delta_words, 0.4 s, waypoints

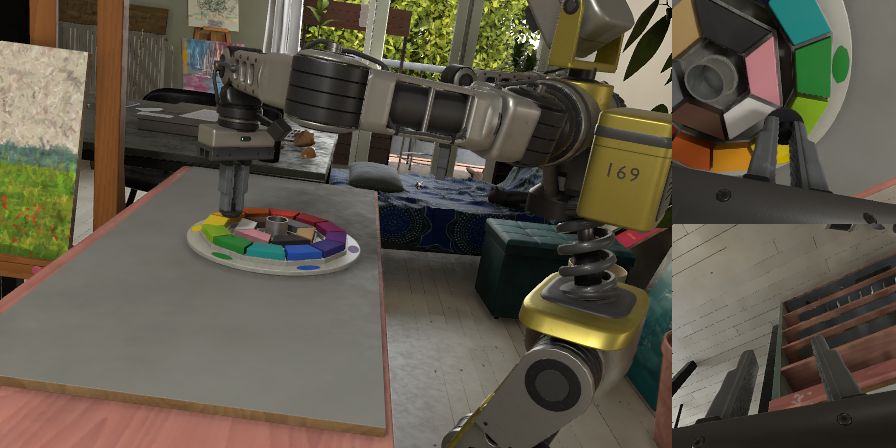R 278 282 1456, 0 100 0, -23 0 -97, 50. L -131 282 998, 0 100 0, -77 0 -64, 12. Base. Camera 1266, 4 29 96, 99 -12 0

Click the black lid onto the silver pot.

R near 1 L right 67 down 1 away 31 cw 13 close 3 B500500500
